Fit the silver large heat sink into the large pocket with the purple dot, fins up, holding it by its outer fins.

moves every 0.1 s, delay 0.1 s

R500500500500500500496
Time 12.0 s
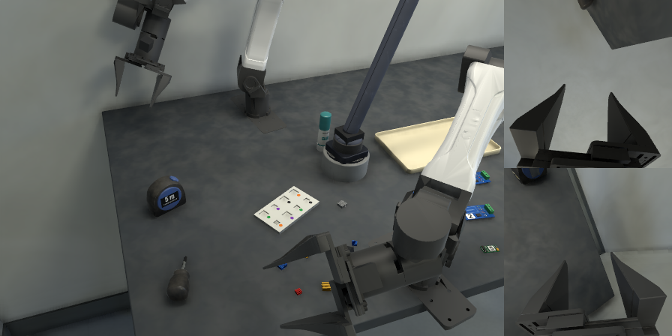C539 R432632475469582452408461492075 L503629341405523479531563429075

R503501493502494502500
R508501483504486504496
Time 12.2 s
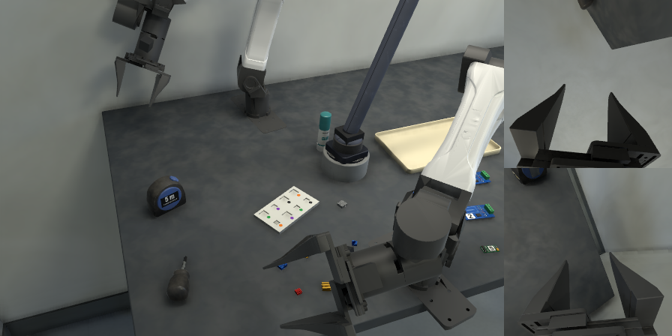C539 R432632475469582452408461492071 L503629341405523479531563429075

R516501470507475508500
R522500459509466511496
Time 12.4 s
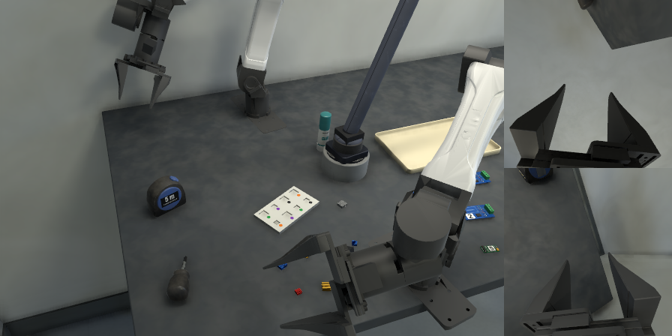C539 R434633470472583451412458479067 L503629341405523479531563429075

R528499453509460514500
R532499452509457515496
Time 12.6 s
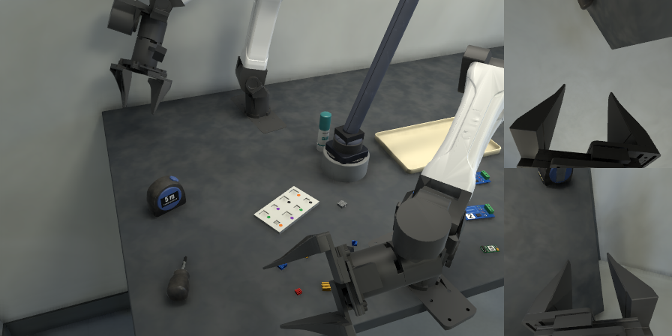C539 R437633464476583450419454463063 L503629341405523479531563429075

R536499454508457516500
R539499456507456516496
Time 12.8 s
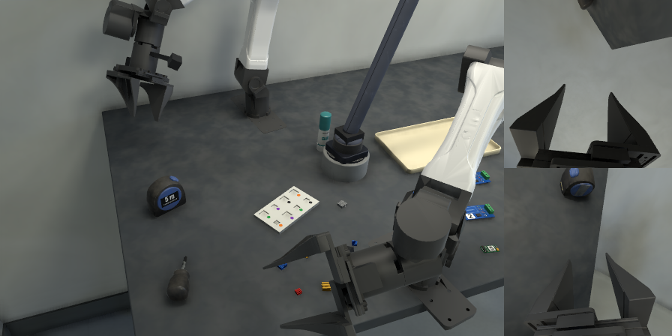C539 R443633456482584449435450442059 L503629341405523479531563429075

R542499458507457516500
R543499461506456516496
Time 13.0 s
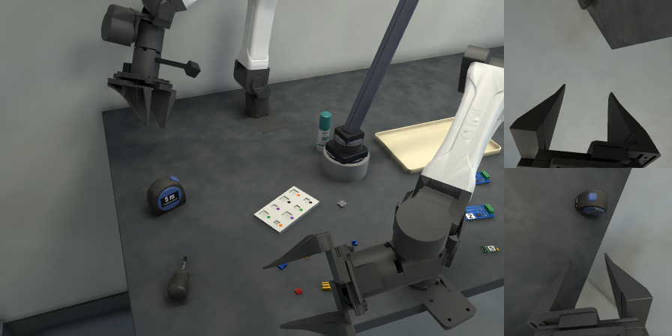C539 R451632447488585448463448423055 L503629341405523479531563429075

R546500463505456516500
R547500466504456517496
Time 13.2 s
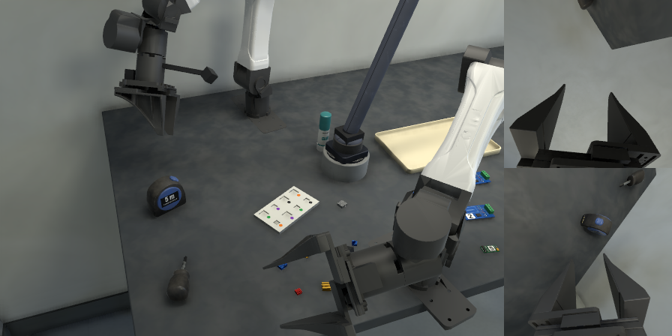C539 R458632440494585448489448415051 L503629341405523479531563429075

R549500468503456517500
R550500471502456517496
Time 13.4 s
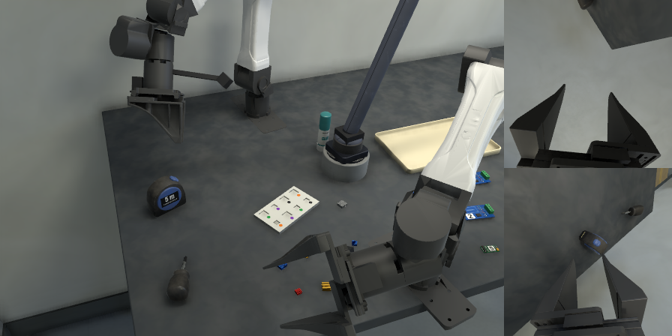C539 R466632434499586449516450415047 L503629341405523479531563429075

R551500473501457516500
R553500476500457516496
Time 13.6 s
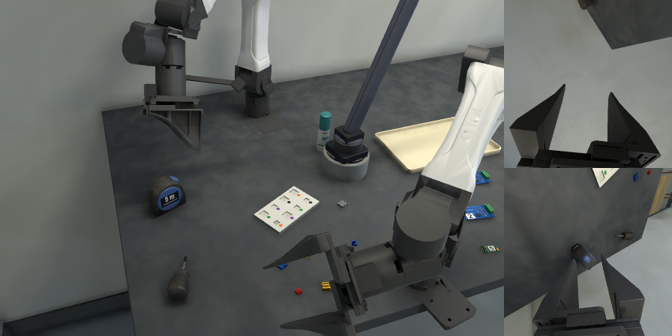C539 R473632430502586449536452420043 L503629341405523479531563429075

R555501477499456517500
R556502478497456517496
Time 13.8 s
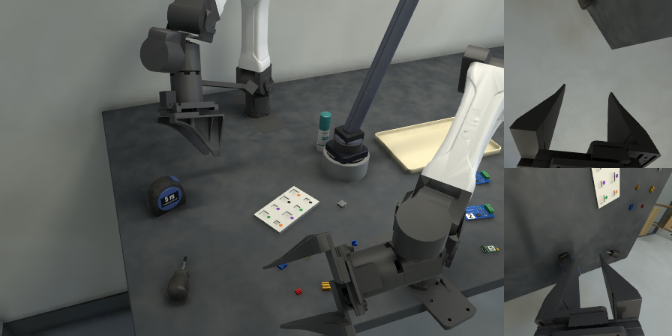C539 R482632426507586450559456432039 L503629341405523479531563429075

R558505481496456517500
R559508484496457517496
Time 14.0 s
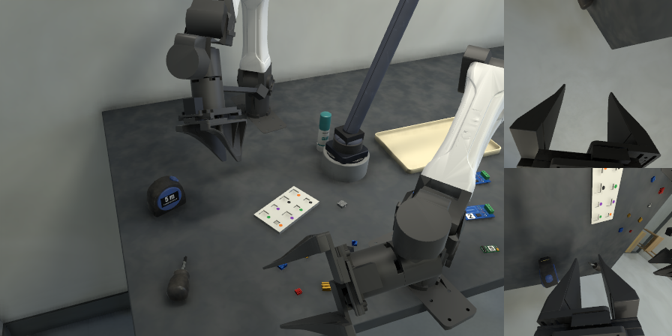C539 R494633422512587452582464456035 L503629341405523479531563429075

R562515488495456516500
R563521492495456516496
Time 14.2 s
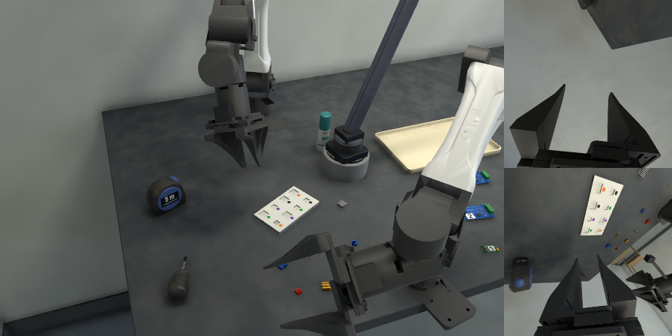C539 R504635420516587454594472479031 L503629341405523479531563429075

R564526496494456515500
R565530500494456515500
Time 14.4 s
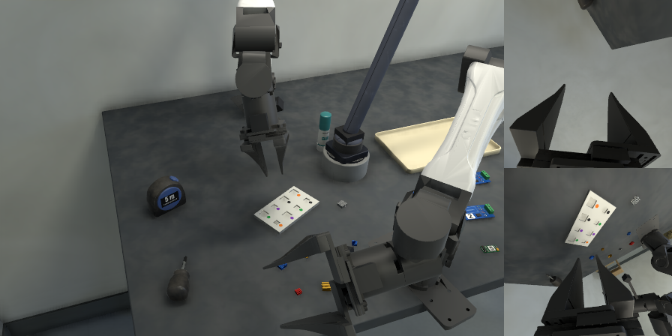C539 R515638418520587455598480505027 L503629341405523479531563429075

R562533504494458514500
R557532507495462513500
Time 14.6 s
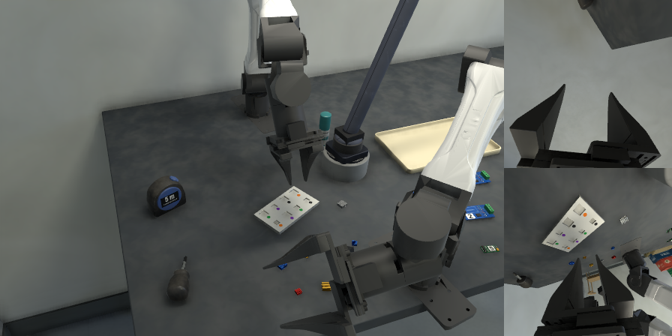C539 R523642418523587457596487524027 L503629341405523479531563429075

R546528507495469510500
R535522507496476508500
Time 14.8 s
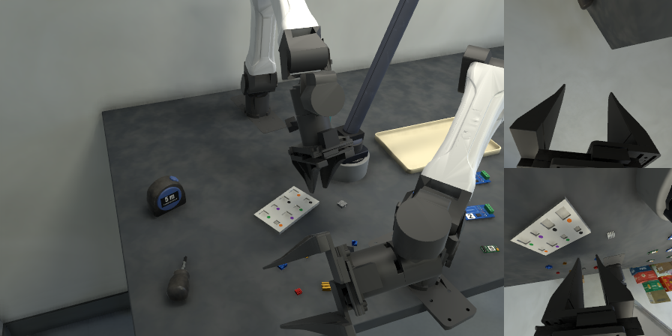C539 R534647418527587459587496548027 L503629341405523479531563429075

R523516506498484505500
hold
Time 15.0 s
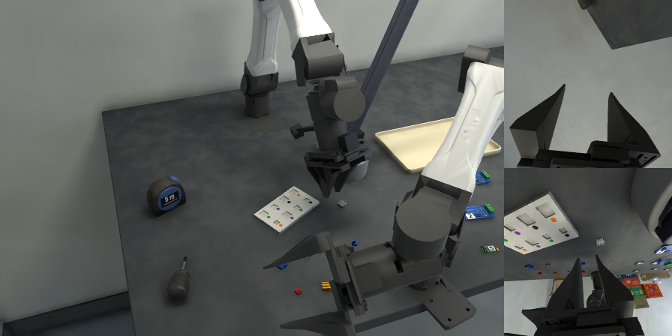C539 R539649419528587460582500558027 L503629341405523479531563429075

hold
R501506501
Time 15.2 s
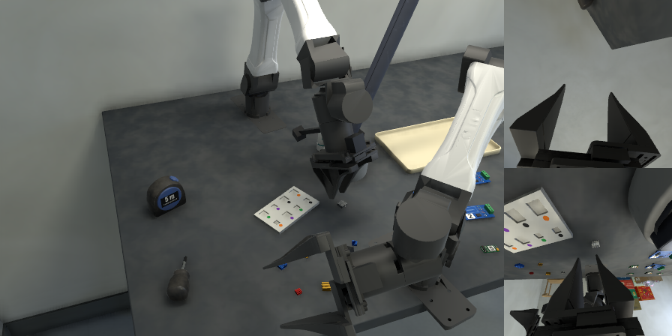C539 R540650419529587461580500560027 L503629341405523479531563429075

hold
R505509502501500500500
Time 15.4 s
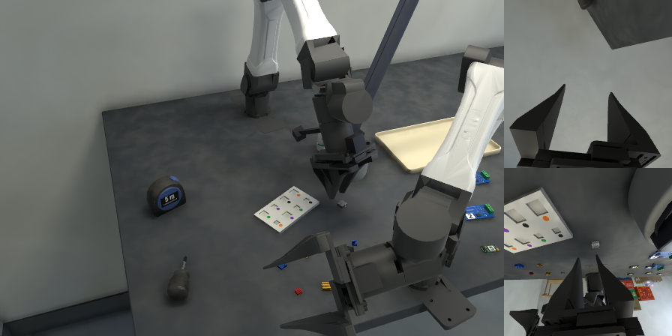C539 R540650420529588461580500560027 L503629341405523479531563429075

R512513504502500499500
R515518506503500498500
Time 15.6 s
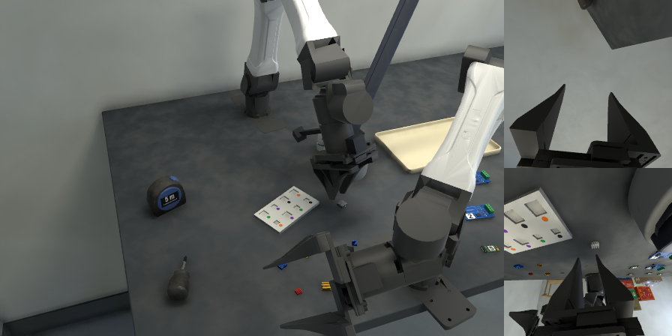C539 R542651420529588462580499560027 L503629341405523479531563429075

R513520506503500498500
R508519504
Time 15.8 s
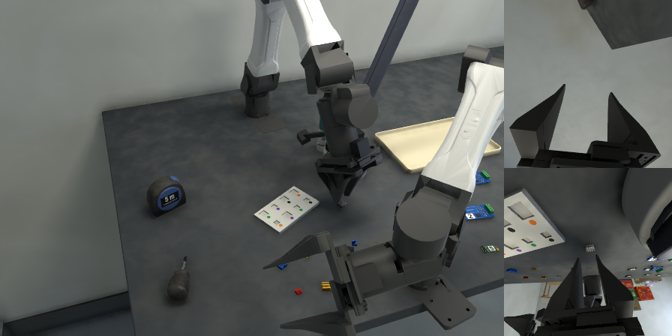C539 R544654420530588463580497560027 L503629341405523479531563429075

R505515503502500499500
R503511503
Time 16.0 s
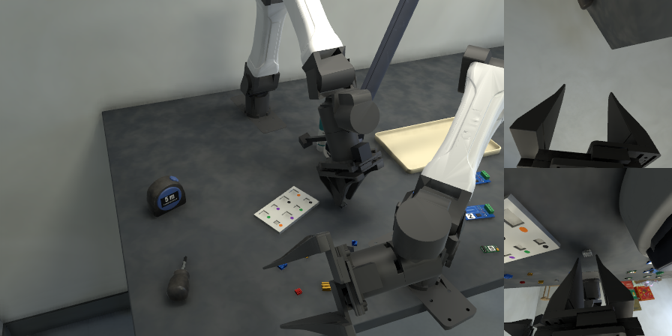C539 R545656420531588463580497559027 L503629341405523479531563429075

hold
hold
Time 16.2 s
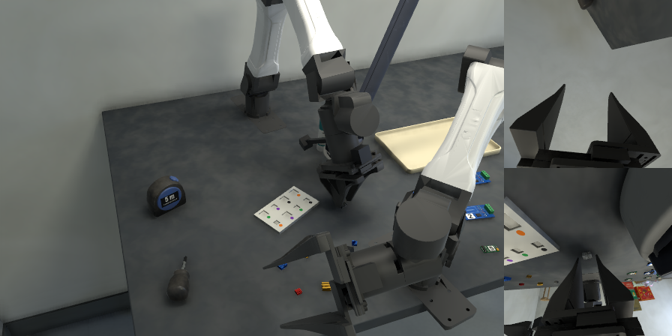C539 R545656420531588463580497559027 L503629341405523479531563429075

R502506502501500500492
R501503501
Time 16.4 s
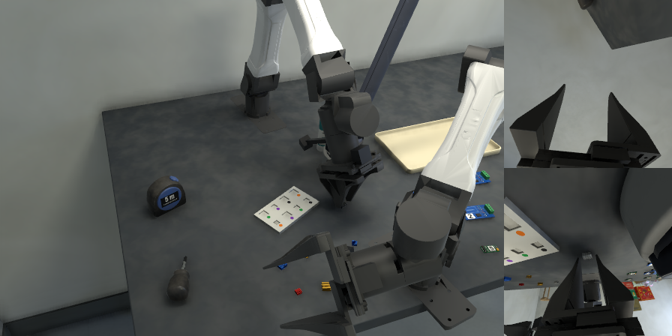C539 R545656420531588463580497559023 L503629341405523479531563429075

R499501500500500500500
R499500500500500500492
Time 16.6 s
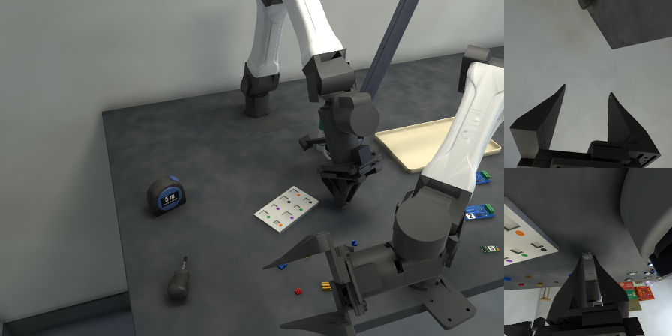C539 R545656420531588463581497559019 L503629341405523479531563429075

hold
R500499501
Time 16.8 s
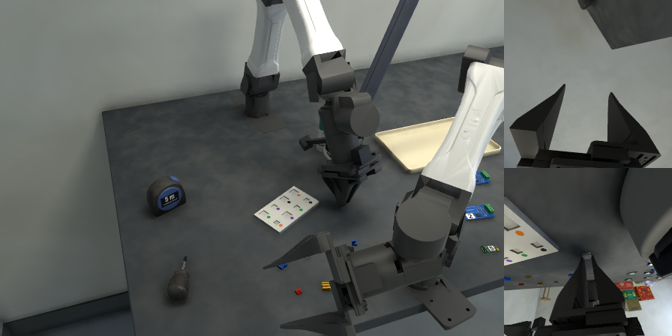C539 R545656420531588463581497559013 L503629341405523479531563429075

R499491499499500500500
R498482498499500499497
R496476497
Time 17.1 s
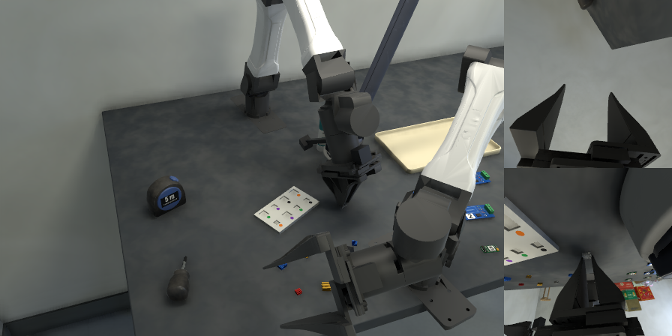C539 R544655421531588463581497559013 L503629341405523479531563429075

R495474495
R496478495
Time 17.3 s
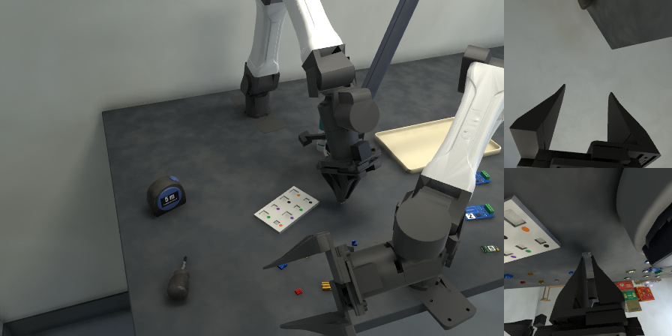C539 R543652420531588464581496559013 L503629341405523479531563429075

hold
R500491497498499499500
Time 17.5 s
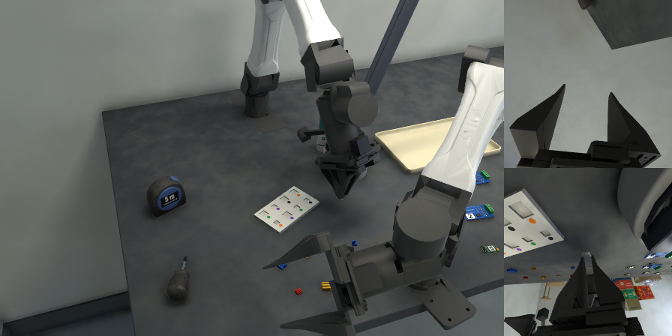C539 R543650420531588463581496559013 L503629341405523479531563429075

hold
hold
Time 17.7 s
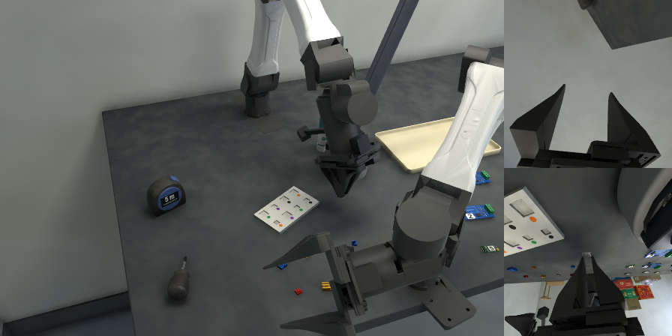C539 R543650420531588463580497559013 L503629341405523479531563429075

R490491494498498499500
R477489491498496499500
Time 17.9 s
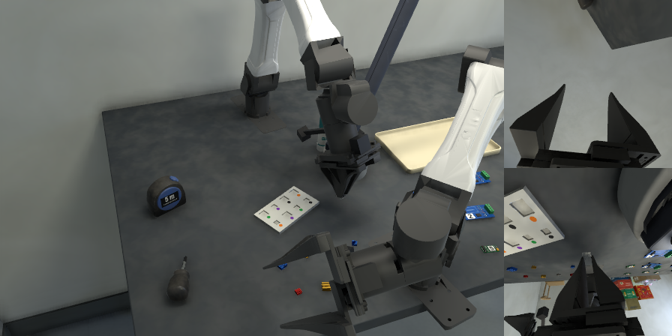C539 R542650420531587463580497560013 L503629341405523479531563429075

R463492487498495500500
R454495484499494500500
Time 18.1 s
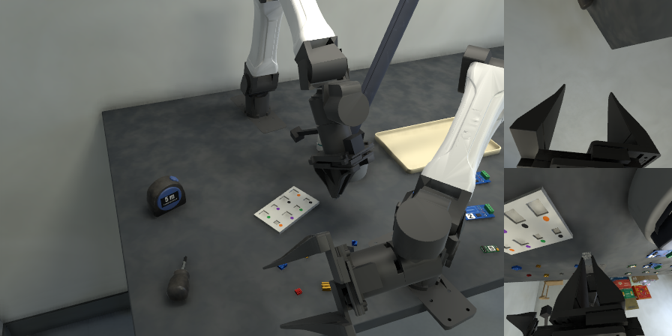C539 R536650418532588464578497562013 L503629341405523479531563429075

R451497483498494499500
R453499482498494499500
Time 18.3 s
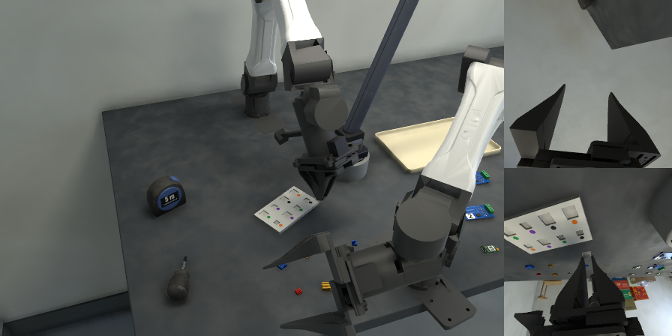C539 R528649416533587464576497565013 L503629341405523479531563429075

R462508486499495499500
R472514490
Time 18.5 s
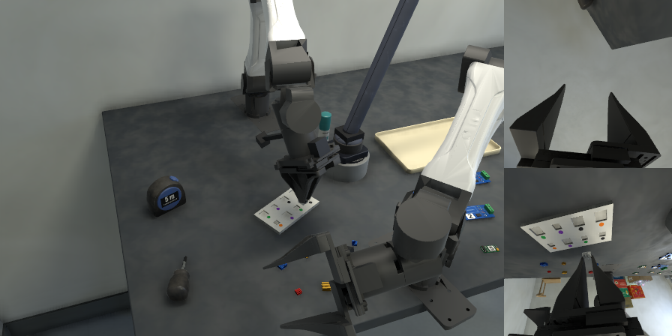C539 R521650414535587464574498567013 L503629341405523479531563429075

R482515495
R491512496
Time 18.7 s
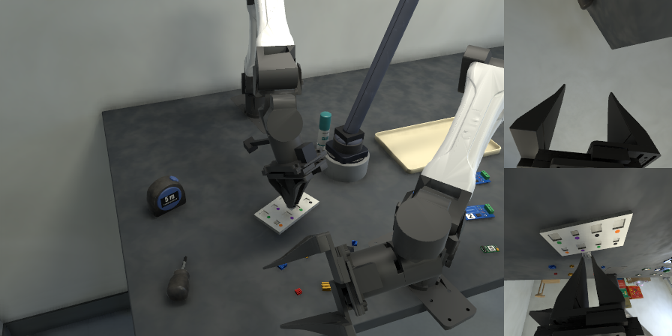C539 R517652413535587465574498568013 L503629341405523479531563429075

hold
hold
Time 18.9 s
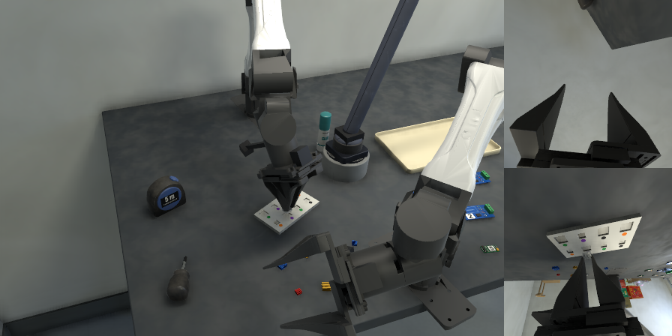C539 R516653412535586464574498568013 L503629341405523479531563429075

R499507502501499500500
hold
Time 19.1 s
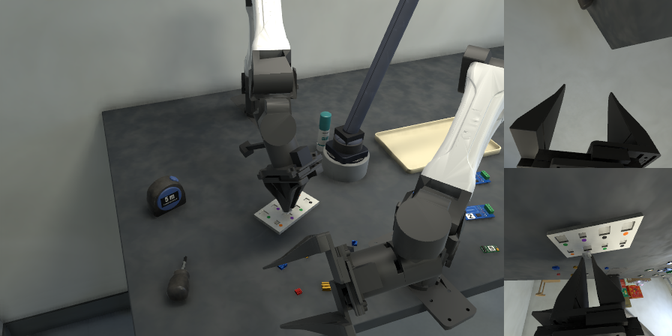C539 R516653412535586464574499568013 L503629341405523479531563429075

hold
R501502498499499499500
R502499496498500499500
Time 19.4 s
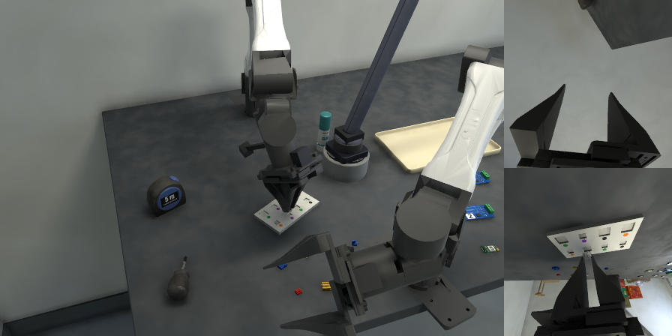C539 R516653412535586464573499568013 L503629341405523479531563429075

R500499498
R498500501500500500500
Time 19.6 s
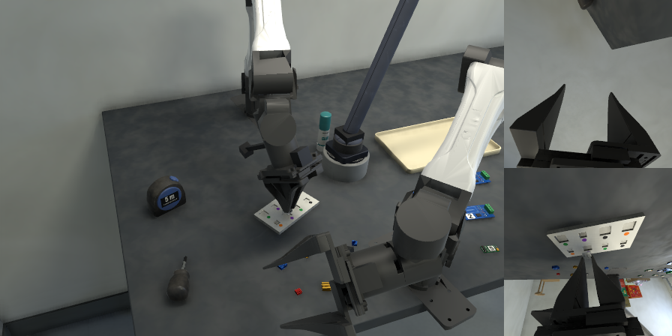C539 R516652411535586463573499568013 L503629341405523479531563429075

hold
R499501502501500500500
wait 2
R499501503
R499501504
R499501502
R499500501
R499500500500500500500
hold
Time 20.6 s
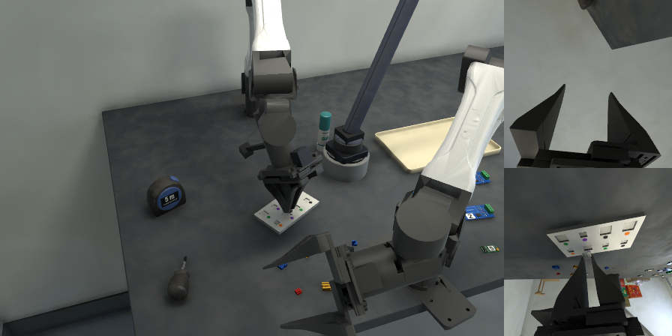C539 R516653411535586463573499568013 L503629341405523479531563429075

hold
R499505501502500500500
R499510503503500500500
R499512503504500500500
